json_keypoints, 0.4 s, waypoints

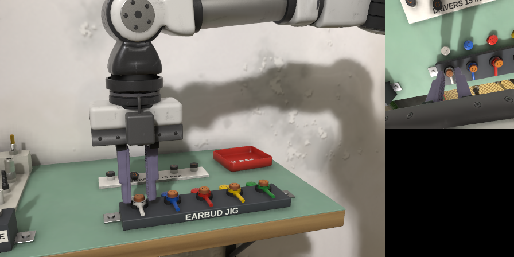R 646 177 36, 0 0 -100, -25 -97 0, 22. Camera 224 342 240, 83 -49 -25, -51 -86 0
{"arm": {"points": [646.1, 177.0, 156.3, 651.6, 197.4, 36.4, 641.2, 157.2, 36.3]}}

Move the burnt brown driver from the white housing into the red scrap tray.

{"arm": {"points": [646.9, 176.6, 156.4, 650.9, 191.6, 36.5, 643.4, 162.5, 36.4]}}
